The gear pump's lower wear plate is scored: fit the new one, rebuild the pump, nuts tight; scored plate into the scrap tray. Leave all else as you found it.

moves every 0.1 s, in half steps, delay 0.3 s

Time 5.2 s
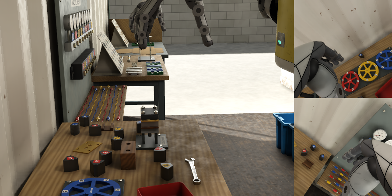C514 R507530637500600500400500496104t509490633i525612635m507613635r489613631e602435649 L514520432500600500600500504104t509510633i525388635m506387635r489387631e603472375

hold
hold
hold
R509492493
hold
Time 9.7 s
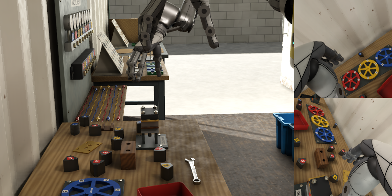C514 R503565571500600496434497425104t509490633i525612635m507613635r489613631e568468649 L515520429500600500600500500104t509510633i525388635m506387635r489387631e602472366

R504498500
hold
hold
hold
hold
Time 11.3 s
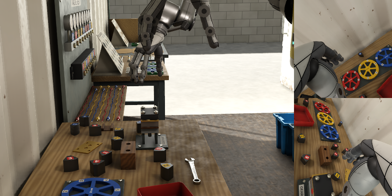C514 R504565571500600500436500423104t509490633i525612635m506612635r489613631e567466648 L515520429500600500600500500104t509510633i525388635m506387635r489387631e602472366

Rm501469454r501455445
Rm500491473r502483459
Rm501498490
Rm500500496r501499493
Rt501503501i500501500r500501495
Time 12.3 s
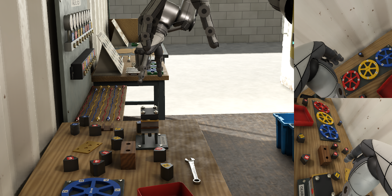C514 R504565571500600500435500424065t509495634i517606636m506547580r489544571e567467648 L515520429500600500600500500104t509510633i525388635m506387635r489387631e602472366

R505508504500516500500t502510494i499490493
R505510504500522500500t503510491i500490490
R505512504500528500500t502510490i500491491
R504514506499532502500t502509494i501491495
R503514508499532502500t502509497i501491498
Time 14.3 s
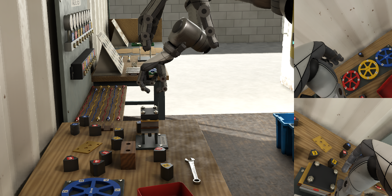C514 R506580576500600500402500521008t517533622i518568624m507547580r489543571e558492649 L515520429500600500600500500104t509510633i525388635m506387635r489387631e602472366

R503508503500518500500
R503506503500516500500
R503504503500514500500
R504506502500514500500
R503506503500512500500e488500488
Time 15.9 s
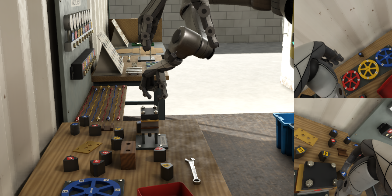C514 R507587578499600501414499551009t517532623i519569624m507547580r489544572e550499642 L515520429500600500600500500104t509510633i525388635m506387635r489387631e602472366

R502510501
R502508501
R502508501
R502506501
R504504502
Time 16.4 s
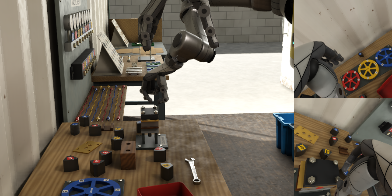C514 R508590578499600501414499551009t517532623i519569624m507547580r489544572e550501642 L515520429500600500600500500104t509510633i525388635m506387635r489387631e602472366

R504504502
R502504501
R502504501
R502504501
R502504501
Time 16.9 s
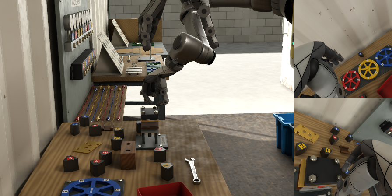C514 R508591578500600501414499551009t517532623i519569624m507547580r489544572e550502642 L515520429500600500600500500104t509510633i525388635m506387635r489387631e602472366

R502504501
R502504501
R502506501
hold
R504504502
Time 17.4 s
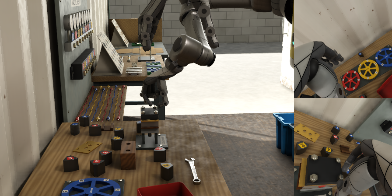C514 R508593578499600501414499551009t517532623i519569624m507547580r489544572e549504642 L515520429500600500600500500104t509510633i525388635m506387635r489387631e602472366

R504504502
R502506501
R502504501
R502498501
Ri499501501
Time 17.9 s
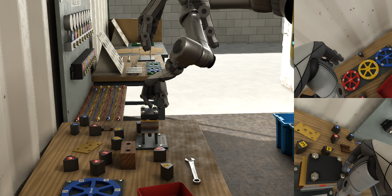C514 R508594578499600501414499551009t517532623i519569623m507547580r489544572e549504642 L515520429500600500600500500104t509510633i525388635m506387635r489387631e602472366

hold
hold
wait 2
R502496501498500499500t500502499i500499500
R502492501498498499500t501505500i501496500
R502492501498496499500t501506500i501495500
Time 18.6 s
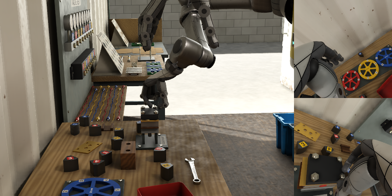C514 R508594578499600501414499551009t517532623i518569624m507547580r489544572e549505642 L515520429500600500600500500104t509510633i525388635m506387635r489387631e602472366

Rt501505500i501495500
R504498502500496500500t501505500i500495500
R504500502500494500500t501505500i500495500
R502500501500492500500t500501500i500495500
R501500503500486500500t501505498i501496498
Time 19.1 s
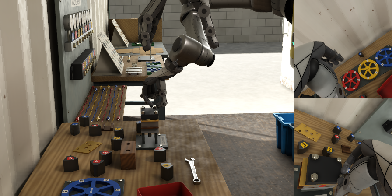C514 R508593578500600500413500549000t518539622i519563624m507547580r489544572e550504643 L515520429500600500600500500104t509510633i525388635m506387635r489387631e602472366

R501502503500468500500t501506498i501495497m500500498r500500498
R502502501500448500500t501508497i501494497r500500497
R501502503500424500500m500500497e547474538
R501502503498404499500t501509497i501493497m500500497r500500498
R501504503498390499500t501510497i501492497r500501498e551460533
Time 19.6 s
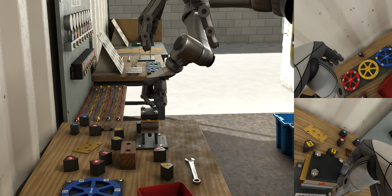C514 R508593578500600500404500527000t518539623i519562624m507547579r489544570e555502647 L515520429500600500600500500104t509510633i525388635m506387635r489387631e602472366

R501504503500384500500t501511496m500500498r500501498
R499504502500382500500t501512495i501491496
R500504500498384499500t502513495i502490496m500500498r500500499
R498504499498382499500t502514495r500500499
R496502498499382502500t502515494i502489495r500500498e421454425
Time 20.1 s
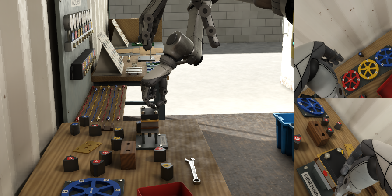C514 R508593578501600501417501445000t518539623i519562624m507547575r489544567e565493653 L516520429500600500600500500104t509510633i525388635m506387635r489387631e602472366

R497502497499382502500t502516494i502489495m500500499e432504440
R501502498503382499500t502517494i502488494e440542452
R500502500503382499500t502518494i502487493m500501499e445560457
R500504500503382499500t502518493m500501499r500501499e442556447
R501504498503384499500t502518492i503485491m500500499
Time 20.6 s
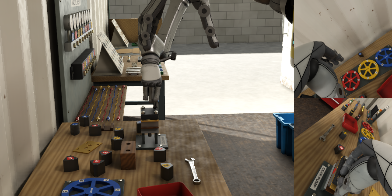C514 R507593577499600499518500402000t517538623i520560624m507547573r489544565e549484639 L515520429500600500600500500104t509510633i525388635m506387635r489387631e601472366

R501504498503384499500t502519492i503484491m500500499r500501499
R501504498502382501500t502520491i503483490m500500498r500500499
R501504498502380501500t502520492i502483490
R503504499502380501500t502520492i498483490r500500499e459502424
R503504499500382500500t503520491
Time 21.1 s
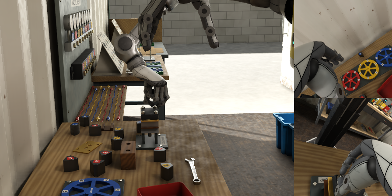C514 R507593577499600500595501468000t518539623i524560624m507548571r489546563e535491623 L515520429500600500600500501104t509510633i525388635m506387635r489387631e602472366

R503504497501382498500t503522490i503481489m500500499
R503504499503382499500t503522489i503480488r500501499
R503504499502382501500t503523489e486464446
R503504499500382500500t503524489m500501499
R504504500500380500500t503525488i504479487r500500499
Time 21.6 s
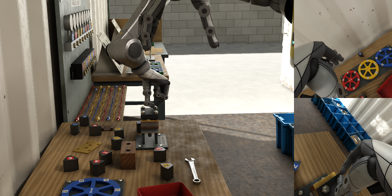C514 R508593578500600500574501567000t518539623i520561624m507548570r489546562e528486607 L515520429500600500600500500104t509510633i525388635m506387635r489387631e602472366

R504504500501382498500t503525488i504478487e504476495
R504504502501382498500t503525488m500500499
R504504502500382500500t503525488e515478526
R502504501500382500500t503525488e522486546
R502504501501382498500t503525488e532496572
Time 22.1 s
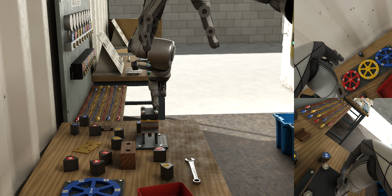C514 R508593578500600500477500597000t518539623i520561624m507549568r489546561e529476604 L515520429500600500600500500104t509510633i525388635m506387635r489387631e602472366

R502504501499382497500t503525488e547502594
R502506501498382499500t503525488r499500499e563512612
R503506499498382499500t503525488e580528628
R502504501500390500500t503525488e584536619
R502504501499428502500t504525488
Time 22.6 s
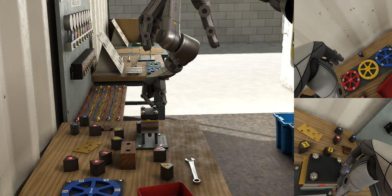C514 R507593578501600500404501527000t518539623i520561624m507549568r489546561e540474624 L515520429500600500600500500104t509510633i525388635m506387635r489387631e602472366

Rt504525488
R502504501t503525488
Rt504525488
R502500501500500500500t504525488
Rt504525488
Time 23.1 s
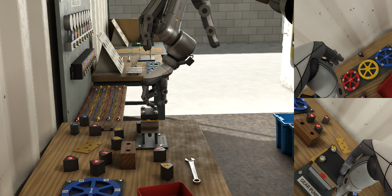C514 R507593578501600500403501475000t518539623i520561624m507549568r488546560e551477639 L515520429500600500600500500104t509510633i525388635m506387635r489387631e602472366

Rt504525488
Rt504525488
R502498501t504525488
Rt504525487
Rt504525487
Rt504525487
Rt504524489i503479487
R502500501500498500500t502512495i501489494
R502504501500494500500t500499500i500499500e502510505
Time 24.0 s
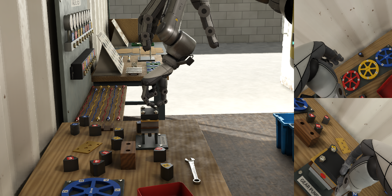C514 R507592578501600500403501475000t518539624i520561624m507549568r488546560e551477639 L515520429500600500600500500104t509510633i525388635m506387635r489387631e602472366

R502504501500496500500i500501500e503516508
R503504503498502499500t500499500e506518511
R503502503497508501500t500499500i500502500
R504498502499512502500t500498500i500503500
R504494500500532500500t499494499i500506500m500500501r500499501
R503492499500558500500t499494499i499507500m500499506r500498505
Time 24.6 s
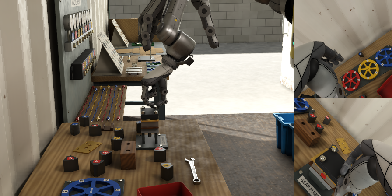C514 R507593578501600500403501474001t517537624i520561624m507549568r488546560e553479641 L515520429500600500600500500104t509510633i525388635m506387635r489387631e602472366

R503494499500584500500t499497499r501499506e458532467
R503498499500604500500i499502500m500500506r501499506
R503500499502614501500i499500500m500500506r500499506e431542431
R503500499503618499500m500499506r500499505
R503498499503618499500e444540428
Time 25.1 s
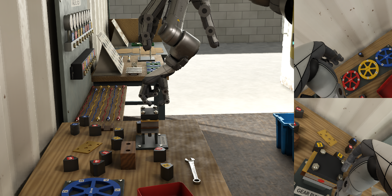C514 R507592578500600499403501523010t517532623i519569624m507548573r489545565e549484639 L515520429500600500600500500104t509510633i525388635m506387635r489387631e602472366

R505500498503618499500e453534436
R504498500503618499500 Le496500500
R503498499500618500500
R503502499500618500500
R500498500500616500500
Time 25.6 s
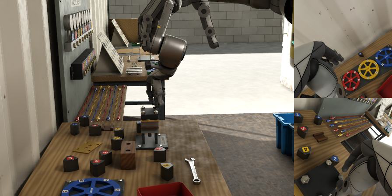C514 R508591578500600500483500599009t517532622i518569624m507547580r489544571e533496621 L515520429500600500600500500104t509510633i525388635m506387635r489387631e602471366

R502500501498616499500e503540503
R502500501498616499500
R501500503498616499500
R501500503500616500500
R501500503499618502500
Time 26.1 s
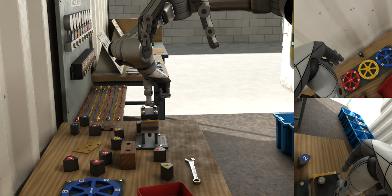C514 R508592577499600500571501570009t517532622i518569624m507547580r489544571e533506620 L515520429500600500600500500104t509510633i525388635m506387635r489387631e602472366

R501500503497618501500
R500498504497616501500
R500498504497618501500
R501500503497618501500
R500500504499616502500
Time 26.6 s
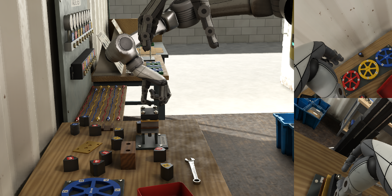C514 R507592577500600501596500472009t517532622i518569624m507547580r489544571e540515630 L515520429500600500600500500104t509510633i525388635m506387635r489387631e602472366

R501498503498618504500
R501498503498618504500
R503498503498614504500
R503498503498610504500
R503496499497590503500e524440519
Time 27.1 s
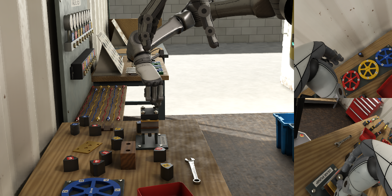C514 R507592577501600502511502401009t517532622i518569624m507547580r489544571e562514652 L515520429500600500600500500104t509510633i525388635m506387635r489387631e602472366

R501494498497554503500
R501496498498526504500
R502500501499514502500e492476494
R504498502499512502500
R504498502500512500500
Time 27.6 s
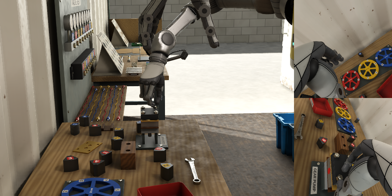C514 R507592578501600500448501415009t517532622i518569624m507547580r489544571e569502657 L515520429500600500600500500104t509510633i525388635m506387635r489387631e602473366

R504500500502512501500
R503496499502512501500e487476490
R503496499500514500500e484472487
R503498499500514500500e482466486
R505500489498512499500e468460473
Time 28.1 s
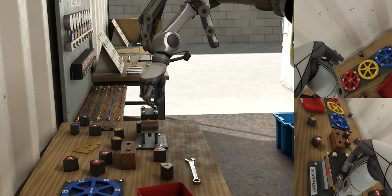C514 R507592578500600500438501421009t517532622i518569624m507547580r489544571e567496655 L515520429500600500600500500104t509510633i525388635m506387635r489387631e602472366

R509506478496508498500e441432444
R504500495500512500500e427398421
R498490510502514501500e449408430
R500490511502514501500e475454461
R503498508502514501500e489488485
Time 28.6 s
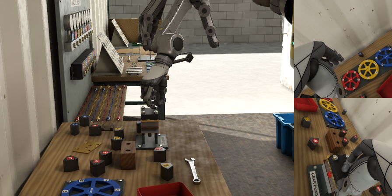C514 R508592575501600498430499428009t517532622i518569624m507547580r489544571e556479644 L515520429500600500600500501104t509510633i525388635m506387635r489387631e602472366

R501498503501514503500e505512509
R502500505502516501500e516526524
R501502507500544500500e507522514
R503502503500584500500e494528504
R506502502502610501500e485556504
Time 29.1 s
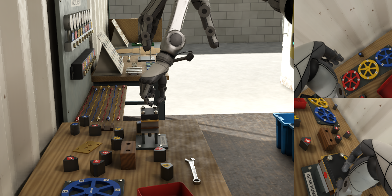C514 R507591577500600500421500438009t517532622i518569624m507547580r489544571e555474642 L515520429500600500600500500104t509510633i525388635m506387635r489387631e602472366

R508502501503618499500e478588506
R508502501502618501500e461594485
R508504501502618501500e439570450
R505504498501608503500e434544435
R502504494501592503500
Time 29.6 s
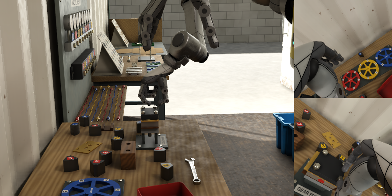C514 R507592578501600499403502525009t517532622i518569624m507547580r489544571e551489642 L515520429500600500600500500104t509510633i525388635m506387635r489387631e602472366

R500502496501562503500
R501500498501528503500
hold
R502498501500502500500
hold
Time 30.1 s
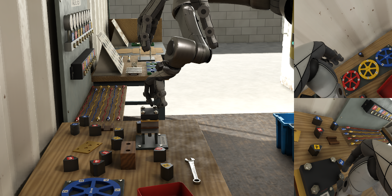C514 R508593578501600500439501579009t517532622i518569624m507547580r489544571e541496632 L515520429500600500600500500104t509510633i525388635m506387635r489387631e602472366

hold
hold
hold
R502498501499496502500t500503500i500497500
R501500503499494502500t501505500i500495500
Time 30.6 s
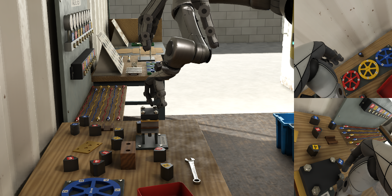C514 R508593578501600500440500580009t517532622i518569624m507547580r489544571e540497631 L515520429500600500600500500104t509510633i525388635m506387635r489387631e602472366

R503500503499492502500t501505500i501495500
R501500503500492500500t501505500i501495500e500492500
R502500501500490500500t501505500i501495500
R502500501500484500500t501505500i500495500
R501500503500460500500t500502499i500497498
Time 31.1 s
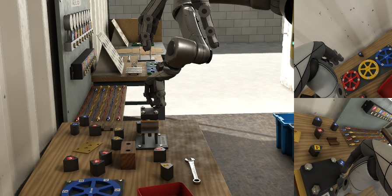C514 R508593578500600500437500577002t517537623i519565624m507547580r489544571e540497631 L515520429500600500600500500104t509510633i525388635m506387635r489387631e602472366

R501502503500432500500t501505498i501494497m500500498r500500499
R501502503497406501500t500505498m500500497r500500497e555480559
R500502504497392501500t501507498m500500497
R503502503498384499500t501507498m500500497r500500497e580484571
R500502504500382500500
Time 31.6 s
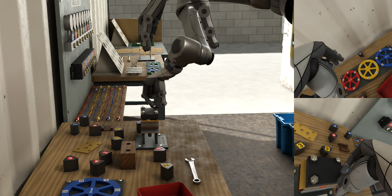C514 R507593578500600500408500540000t518538623i519561623m507547578r489544570e548493640 L515520429500600500600500500104t509510633i525388635m506387635r489387631e602472366

R500502504497382501500
R500502504497382501500t501508497m500501499r500501499
R499502502498382499500
R497502501498382499500
R497502501498384499500e450492459
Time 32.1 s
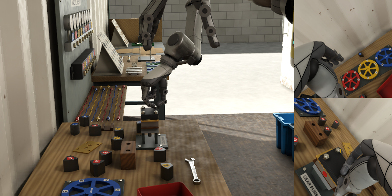C514 R507593577500600500420500440000t518538623i519561623m507547575r489544567e562488651 L515520429500600500600500500104t509510633i525388635m506387635r489387631e602472366

R497500501500384500500e447520460
R499502502500382500500e444542459
R500502500501382498500
R502504501503384499500t501509497m500500499r500500499
R503504499503384499500t501507498
